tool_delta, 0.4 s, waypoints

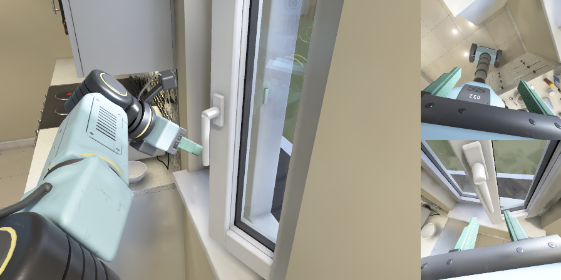R -45 307 521, 55 64 53, 70 -1 -71, 50. L -461 172 585, 0 100 0, 91 0 -42, 110. Camera 1732, 1 50 87, 100 -1 0

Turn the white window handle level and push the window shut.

R498495576500501501500 L501500500500500500500
